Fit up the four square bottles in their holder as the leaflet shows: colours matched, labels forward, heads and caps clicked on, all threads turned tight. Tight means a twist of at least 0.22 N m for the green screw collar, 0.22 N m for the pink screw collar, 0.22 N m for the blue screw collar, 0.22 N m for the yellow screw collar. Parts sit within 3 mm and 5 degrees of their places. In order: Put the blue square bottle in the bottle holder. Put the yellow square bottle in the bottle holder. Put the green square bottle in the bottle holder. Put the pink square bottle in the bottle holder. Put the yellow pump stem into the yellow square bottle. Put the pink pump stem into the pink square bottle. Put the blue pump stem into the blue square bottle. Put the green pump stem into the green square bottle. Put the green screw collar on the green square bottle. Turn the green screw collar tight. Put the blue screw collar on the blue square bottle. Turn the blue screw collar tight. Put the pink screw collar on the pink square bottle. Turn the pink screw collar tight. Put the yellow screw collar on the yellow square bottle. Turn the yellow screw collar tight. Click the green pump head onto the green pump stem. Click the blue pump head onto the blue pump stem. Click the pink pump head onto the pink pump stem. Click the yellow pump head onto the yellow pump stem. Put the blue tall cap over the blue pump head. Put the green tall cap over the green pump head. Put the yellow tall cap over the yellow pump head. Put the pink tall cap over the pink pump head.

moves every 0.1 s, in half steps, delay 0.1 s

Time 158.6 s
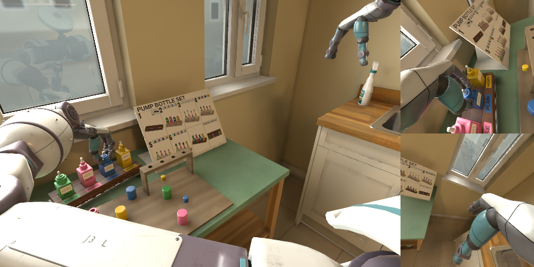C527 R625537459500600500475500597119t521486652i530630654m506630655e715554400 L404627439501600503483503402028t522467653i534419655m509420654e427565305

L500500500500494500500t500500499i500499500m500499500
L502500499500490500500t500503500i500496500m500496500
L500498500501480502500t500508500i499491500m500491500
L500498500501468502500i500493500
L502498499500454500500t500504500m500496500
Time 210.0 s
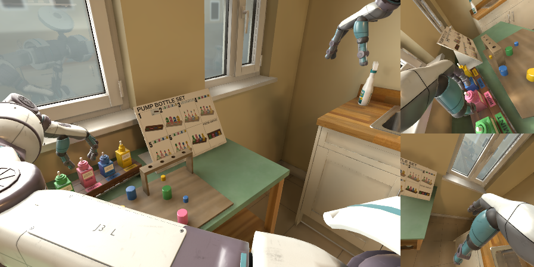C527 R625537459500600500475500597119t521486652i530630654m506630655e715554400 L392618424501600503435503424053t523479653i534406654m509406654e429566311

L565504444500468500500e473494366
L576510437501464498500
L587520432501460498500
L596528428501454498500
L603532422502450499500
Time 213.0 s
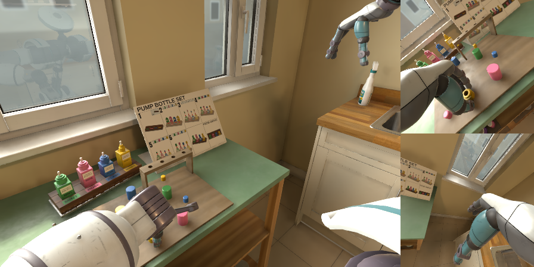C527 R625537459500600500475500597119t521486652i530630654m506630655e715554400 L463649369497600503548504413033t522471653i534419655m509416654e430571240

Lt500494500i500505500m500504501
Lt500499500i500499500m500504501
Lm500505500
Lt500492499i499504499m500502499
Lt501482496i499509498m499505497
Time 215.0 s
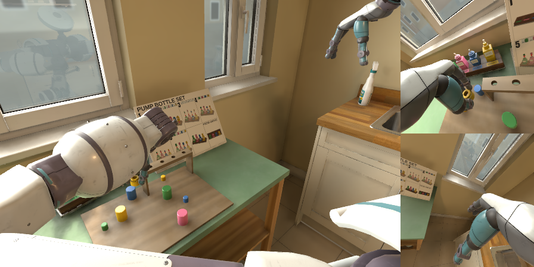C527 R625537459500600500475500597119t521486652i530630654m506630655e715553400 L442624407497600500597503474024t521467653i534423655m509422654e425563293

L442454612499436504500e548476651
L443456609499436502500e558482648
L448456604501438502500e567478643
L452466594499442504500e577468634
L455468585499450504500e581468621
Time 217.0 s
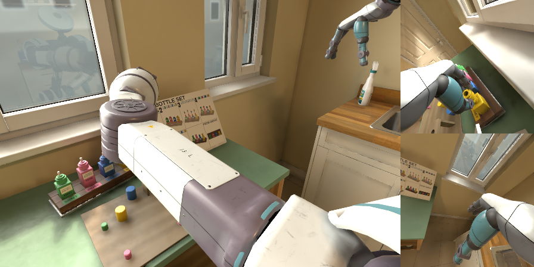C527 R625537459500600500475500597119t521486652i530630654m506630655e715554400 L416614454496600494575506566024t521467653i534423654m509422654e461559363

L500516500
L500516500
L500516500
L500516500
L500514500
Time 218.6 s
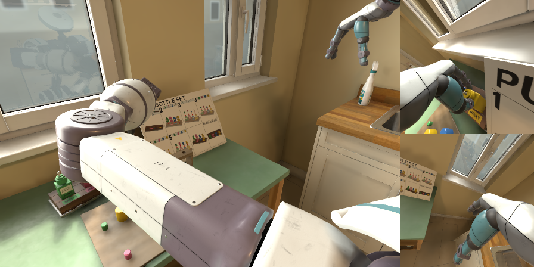C527 R625537459500600500475500597119t521486652i530630654m506630655e715554400 L416621454494600496599507514024t522467653i534423654m509422654e446558345

L500506500501608498500
L500506500501606498500e450508396
L498506501501604498500e461506413
L498506501503592497500
L498506499503580497500e482514457
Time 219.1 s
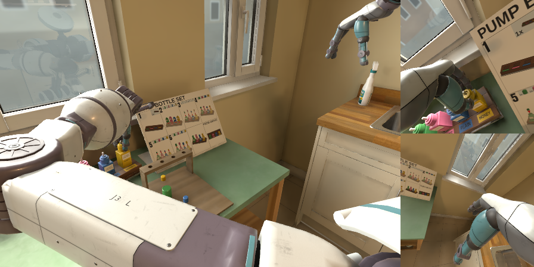C527 R625537459500600500475499597119t521486652i530630654m506630655e715554400 L417622455494600500569504427024t522467653i534423654m509422654e432558319

L498506501503572497500
L496506501501568498500
L498506501501566498500
L499506502501564498500
L499504502499564498500
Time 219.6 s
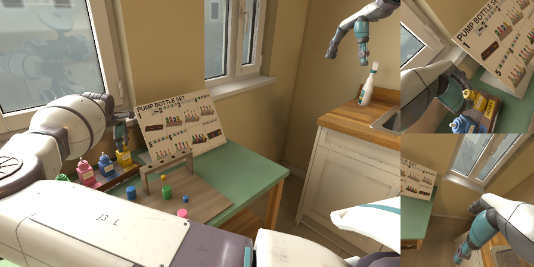C527 R625537459500600500475500597119t521486652i530630654m506630655e715554400 L417622454497600503510504401024t522467653i535423654m509422654e430562313

L497504503499568498500t504475493i497515495e516544543
L497506503499574498500
L498506501499578498500
L500506500499576498500
L501506502498560499500
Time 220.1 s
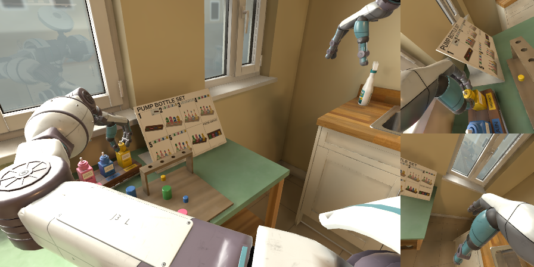C527 R625537459500600500475500597119t521486652i530630654m506630655e715554400 L417622455501600504449504414024t524467653i534423655m509423654e435571326

L499506502498542499500t501475493m499509497
hold
L500506500498506501500
hold
hold
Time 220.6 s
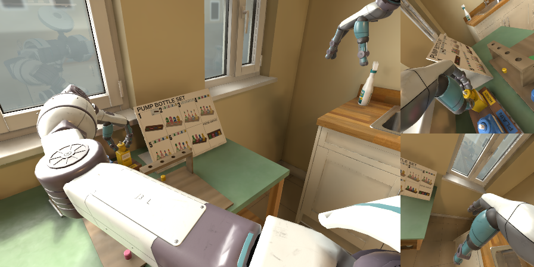C527 R625537459500600500475500597119t521486652i530630654m506630655e715554400 L417622455503600504425505434024t523467653i534423655m508423654e442572340

Lt501477494i497515495m500508497
L498504501t501489498i498507498m500504499
Lt501500500i501500500m499500500
L498502501500498500500t500501500i500499500m500499500
L498502501500496500500i500499500
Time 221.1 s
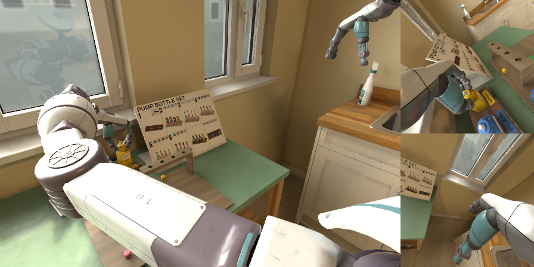C527 R625537459500600500475500597119t521486652i530630654m506630655e715554400 L417622455503600503425504434026t523468654i534422655m508422654e442572340

L498502501500494500500m500499500
L500500500500492500500t500501500i500499500m500498500
L500500500500484500500t500505500i500494500m500494500
L499500498500470500500t499509499i500488499m500489499
L498500499500448500500t499506500m501491500e460492422
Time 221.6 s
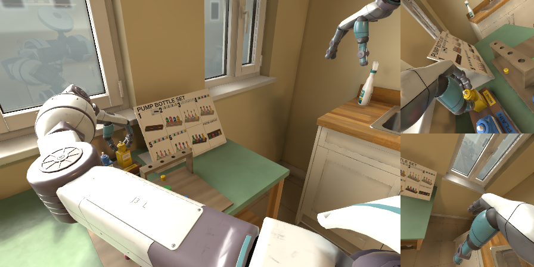C527 R625537459500600500475500597119t521486652i530630654m506630655e715554400 L417622455502600503430504429032t523471654i534419655m508419654e440572336

L497500497500430500500t499501500i499495500
L499498496502424499500t499497500
L501498498502426499500i500501500
L504498499502430499500i500501500e480474452
L502500501502434499500
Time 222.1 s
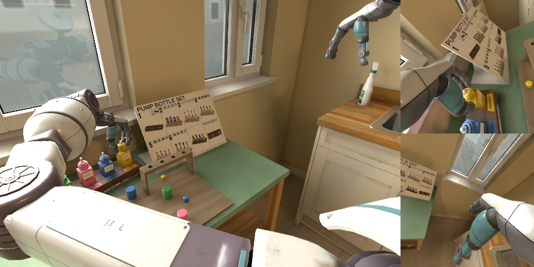C527 R625537459500600500475500597119t521486652i530630654m506630655e715554400 L416622454500600502480502402044t521474653i534410655m509410654e431569318

L502500501502434501500
L502500501502434501500
L502498499502430501500
L500498500501424502500
L501500502501416502500
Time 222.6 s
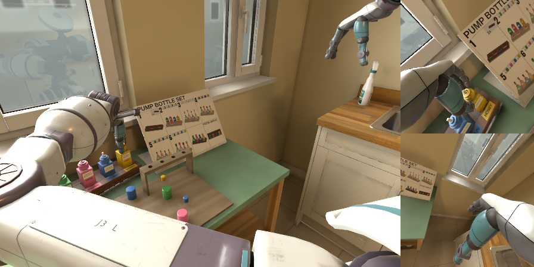C527 R625537459500600500475500597119t521486652i530630654m506630655e715554400 L417622454498600502540503408043t521474653i534410655m509410654e430564313

L501500504501408502500e523488560
L501500504499400502500
L501498504497396503500e547490601
L503498503497394503500
L503498503497394505500e570494616
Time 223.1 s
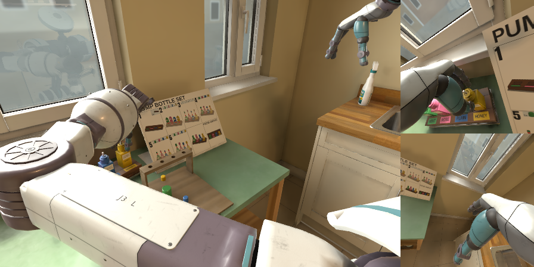C527 R625537459500600500475500597119t521486652i530630654m506630655e715554401 L416622454497600501595503468043t521474653i534410655m509410654e436562329

L503498503497396503500
L503498503497400503500
L502504499494416502500
L502500501497440503500
L502500499497464503500
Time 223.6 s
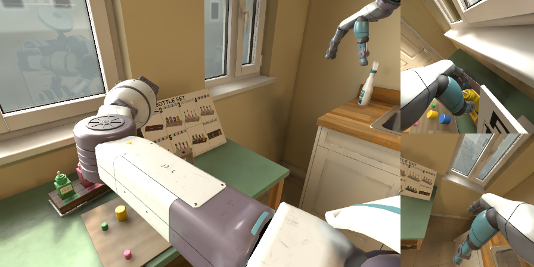C527 R625537459500600500475500597119t521486652i530630654m506630655e715554400 L417622454497600497585504552043t521474653i534410655m509410654e454564356

L499500498498484501500
L499498498
hold
hold
hold
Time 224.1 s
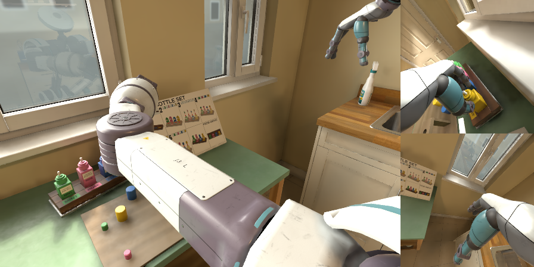C527 R625537459500600500475500597119t521486652i530630654m506630655e715554400 L417621454497600496575505565043t521474653i534410655m509410654e460565362

Lt500499500i500501500m500501500
L500500500500502500500t500496500i500505500m500505500
L500500500t500496500
L500500500500502500500t500496500i500505500m500505500
Lt500496500i500505500m500505500
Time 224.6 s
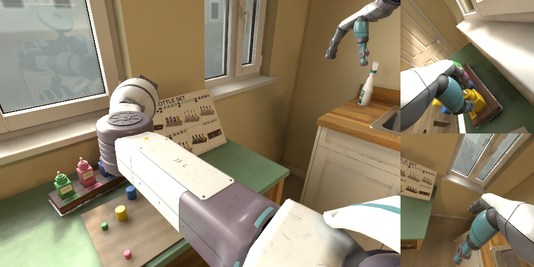C527 R625537459500600500475500597119t521486652i530630654m506630655e715554400 L417621454497600496576505565036t521471653i534414655m509414654e459565361

Lt500496500i500505500m500505500
Lt500496500i500505500m500505500
L500500500500502500500t500501500i500505500m500505500
L500500500500514500500t500496499i500502499m500502499e484488481
L500500500500532500500t501486496i499505498m499504497
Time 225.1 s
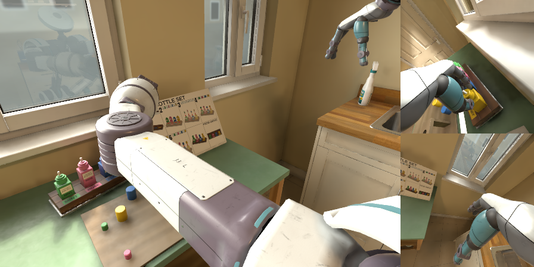C527 R625537459500600500475500597119t521486652i530630654m506630655e715554400 L417621454496600496577505564028t521468654i534421655m509420655e459565361

L498500499500562500500t502476493i499508497m499507496
L498500499500588500500t502476493i498510497m499509496
L497498497499604498500t501478494m500510497e416484384
L499498496499610498500i498511497
L499500498501612498500t501479494
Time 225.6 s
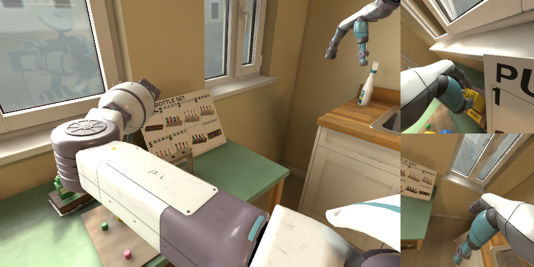C527 R625537459500600500475500597119t521486652i530630654m506630655e715553400 L416622455495600497599506509024t522465652i534421654m508420654e445562343

L499502498501610498500e442506388
L498500499503602495500
L500500500503594495500e468500424
L498500501503586497500
L498498501503580497500
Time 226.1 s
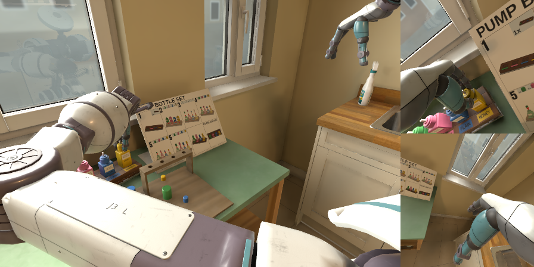C527 R625537459500600500475500597119t521486652i530630654m506630655e715553400 L417622455496600500567502425024t522465652i534421654m509420654e432562319

L498500501501574498500
L496500501501568498500
L498500501501566496500
L498500501501568496500
L499500502501568498500
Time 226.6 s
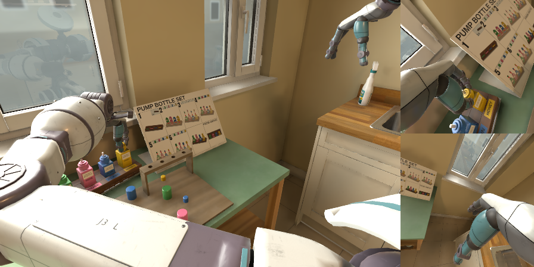C527 R625537459500600500475500597119t521486652i530630654m506630655e715553400 L417622455498600502507502400024t522465652i534421654m509420654e430566315

L499500502499560498500t500479494
L501500502499548498500
L500500500499528498500
hold
L500500500
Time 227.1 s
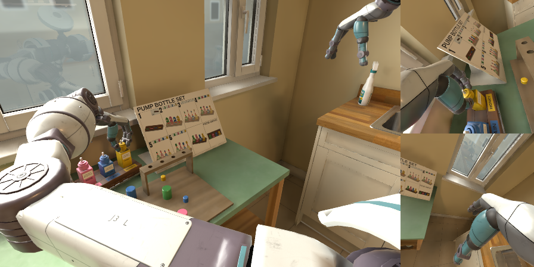C527 R625537459500600500475500597119t521486652i530630654m506630655e715553400 L417622455501600502461502408024t522465652i534421654m509420654e434571323

hold
hold
Lt500484496i499509498m500509497
L500500500500498500500t500494499i500503499m500503499
L500500500500496500500t500500499i500499500m500499500
L501500502500496500500t500500499
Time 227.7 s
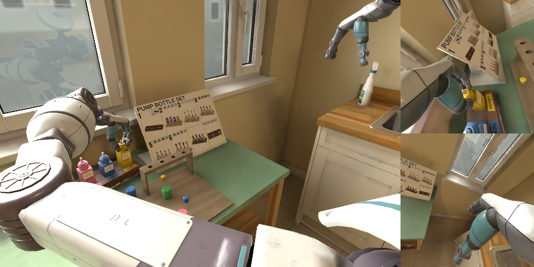C527 R625537459500600500475500597119t521486652i530630654m506630655e715553400 L417622455501600502462502408025t522466653i534421654m509420654e434571323

L501500502500494500500i499499500m500499500
L500500500500488500500t500500501i500499500m500499500
L498500499501476502500t500502501i500497500m500497500
L499500498501466502500t500506501i500492500m500492500
L501500498500452500500t500508500i500492500
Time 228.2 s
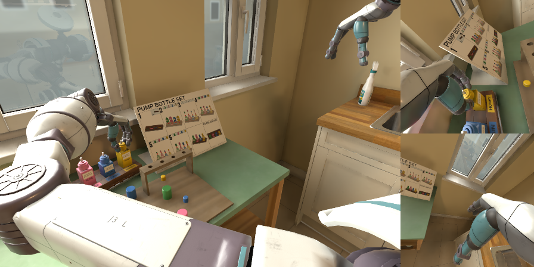C527 R625537459500600500475500597119t521486652i530630654m506630655e715553400 L417622455500600502472502404030t522468653i534418655m509417655e433570321

L501498496502440499500t500505500
L501500498502434501500e489474468
L501500498502434501500t500499500
L502500499501432502500
L502502499501428502500
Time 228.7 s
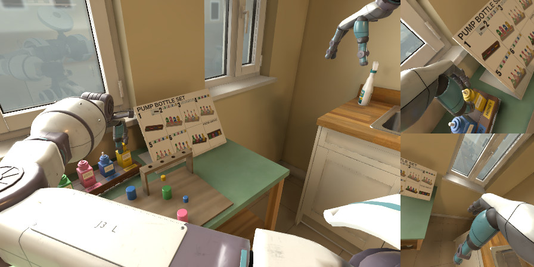C527 R625537459500600500475500597119t521486652i530630654m506630655e715553400 L417622454499600502523503403044t522475653i534410655m509410655e430566313

L502498501501424502500
L502500501499416502500
L501500502499408502500
L501502504497400505500
L501502504497392505500e555492607
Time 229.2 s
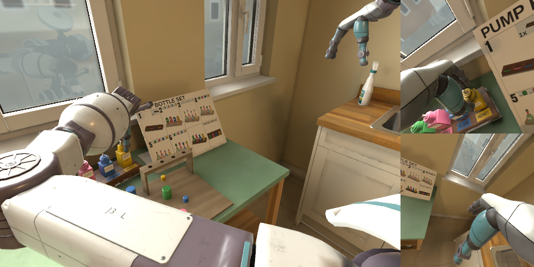C527 R625537459500600500475500597119t521486652i530630654m506630655e715553400 L417622454497600502582503443043t522474653i534410655m509410655e433564321

L503500503497388503500
L503498503497388503500
L504502501494394502500e589510627
L502502501494404502500
L502500501497426503500
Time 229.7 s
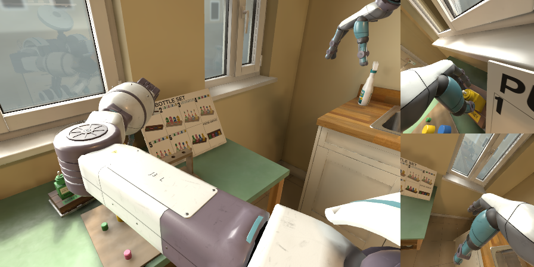C527 R625537459500600500475500597119t521486652i530630654m506630655e715553400 L417622455496600498594504535043t522474653i534410655m509410655e449565350

L504498501497450503500
L503500497496474501500
hold
L499500498
hold
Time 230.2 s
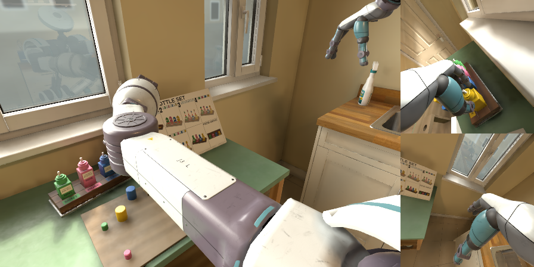C527 R625537459500600500475500597119t521486652i530630654m506630655e715553400 L417622455496600495572506569043t522474653i534410655m509410655e462567364

Lt500498500i500502500m500502500
L500502500500502500500t500495500i500505500m500506500
L500500500500504500500i500505500
L500500500t500496500i500505500m500506500
Lt500496500i500505500m500506500
Li500505500m500506500
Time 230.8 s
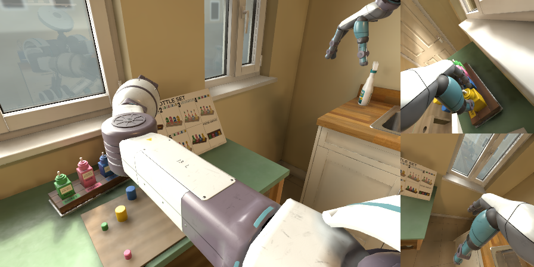C527 R625537459500600500475500597119t521486652i530630654m506630655e715553400 L417622455496600495574506567033t522469653i534415655m509416655e461567363

Lt499501500i500505500m500506500
Li500505500m500500499
L500500500500502500500t500491498i499503499m500504498
L500502500500514500500t501480495i499505498m500507497e484492486
L500502500500530500500t502477494i498507497m499509496
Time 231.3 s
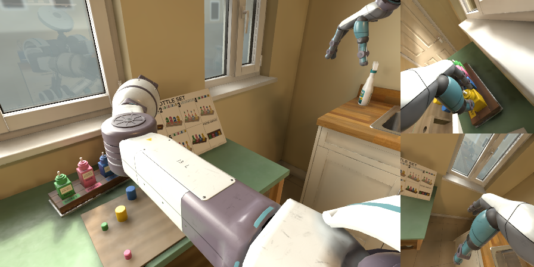C527 R625537459500600500475500597119t521486652i530630654m506630655e715553400 L417622455496600495574506567027t522469653i534421655m509421654e461567363

L499500498500556500500t501484496i499507498m499508497
L501502496499582498500t501484496m500509497
L498500494501600498500t501482495i499509497m500510496e409484382
L498500494501610498500t501479494i498510497m500511496
L501502496501612498500t501478494i498510497
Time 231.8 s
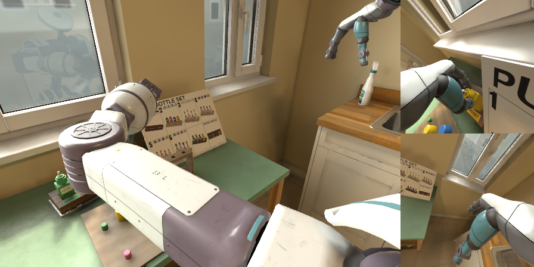C527 R625537459500600500475500597119t521486652i530630654m506630655e715553400 L417622455494600497598506517025t522466653i534421654m509421654e446564345

L499502496501612498500e437506385
L499500496503606497500
L499502496503600495500e463498411
L497500497503590495500
L496502499503582497500
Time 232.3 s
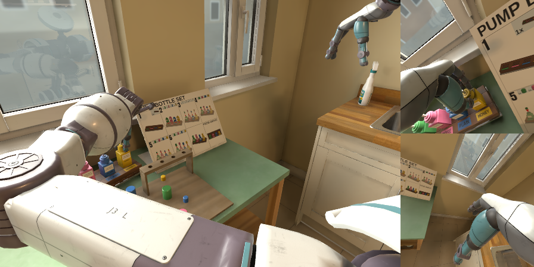C527 R625537459500600500475500597119t521486652i530630654m506630655e715553400 L417623454496600500570503429024t522465653i534421654m509421654e432564319

L496502499503574497500e489512470
L496502499501568498500
L496502499501566498500
L496502499501566496500
L496502501501564496500
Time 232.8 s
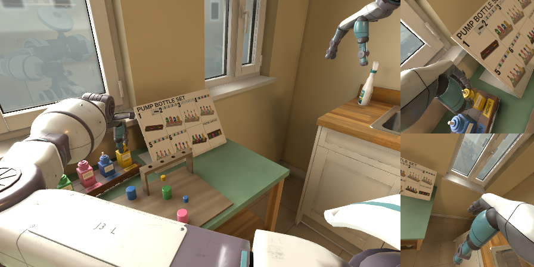C527 R625537459500600500475500597119t521486652i530630654m506630655e715553400 L417623454498600503511503401024t522465653i534421654m509421654e430566313

L496502501499558498500
L499502502499548498500
L500502500499532498500
hold
hold
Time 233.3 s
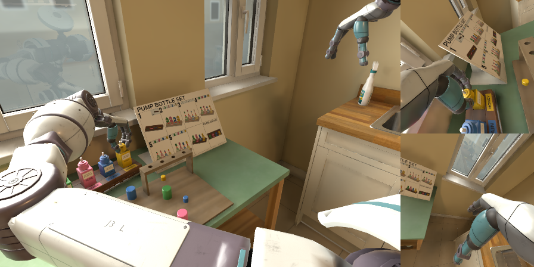C527 R625537459500600500475500597119t521486652i530630654m506630655e715553400 L417623454501600503466504406024t522465653i534421654m509421654e432571320

Lt501481494i499509497m500510496
L500502500500496500500t500491498i499504499m500505498
Lt500501500i499500500m499500500
L500502500500496500500i500499500m500499500
L500502500500496500500i500499500
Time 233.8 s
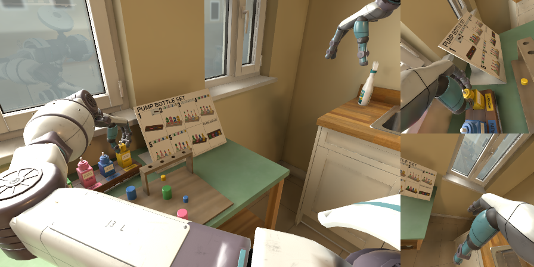C527 R625537459500600500475500597119t521486652i530630654m506630655e715553400 L417623454501600503466503406026t522466653i533420654m509420655e432571320

L500502500500490500500t501500500i500499500m500499500
L500502500500478500500t500502500i500498500m500498500
L500500500500466500500t500506500i500494500m500493500
L500498500500452500500t500508500i500491500m500491500
L501496502501440502500t500505500i500494500m500494500e490474472
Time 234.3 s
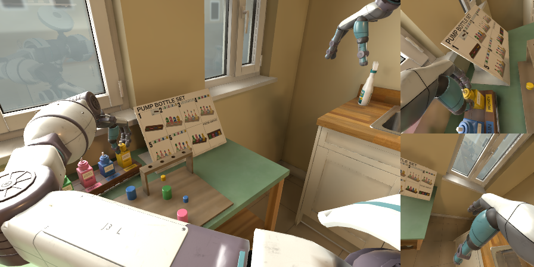C527 R625537459500600500475500597119t521486652i530630654m506630655e715553400 L417623454501600503481503402033t522470653i534416654m509416655e431571317

L501498502501434502500t500501500
L502498501501434502500
L502500501501432502500
L501498502501426502500
L501500502499420502500
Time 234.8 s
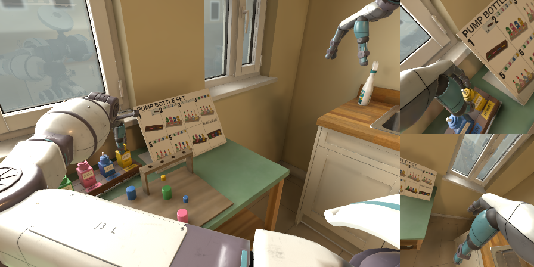C527 R625537459500600500475500597119t521486652i530630654m506630655e715553400 L417623454498600502538503407043t522474653i534410654m509410655e430566313

L502498501499410502500
L503498503499402502500
L503500503499394502500e544492598
L503500503497390503500
L501498504497388503500e572496623
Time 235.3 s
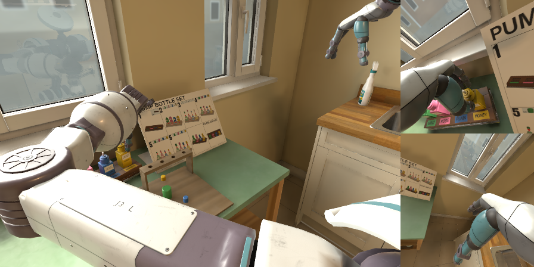C527 R625537459500600500475500597119t521486652i530630654m506630655e715553400 L417623454497600501594503465043t522474653i534410654m509410655e436565328

L501498504495390504500
L502500501495396504500
L504502501495408504500e595510609
L502500501496430501500
L502498499496454501500
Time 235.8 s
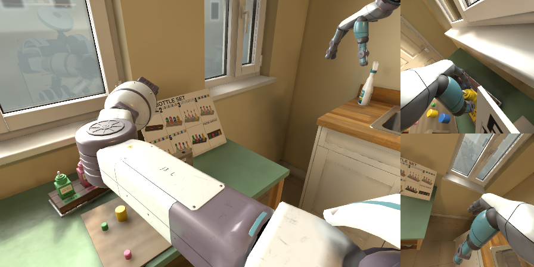C527 R625537459500600500475500597119t521486652i530630654m506630655e715553400 L417623454497600497584504555043t522474653i534410654m509410655e455566357

L503502497496478501500
hold
hold
L500500500
Lt499498500i500502500m500503500
